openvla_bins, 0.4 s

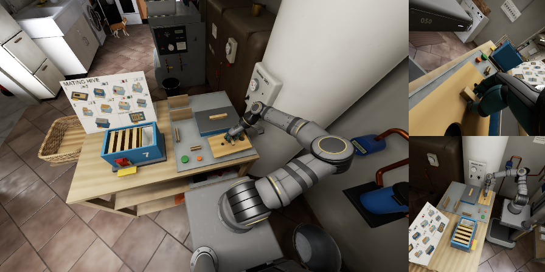R 150 22 767, 0 58 82, -97 19 -14, 13, tips 13 28 104, 18 53 105, 3 54 105. Base. Camera 694, 0 -58 -82

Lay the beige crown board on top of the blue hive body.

99 103 90 128 128 128 0 128 130 128 127 127 127 128 127 128 128 128 128
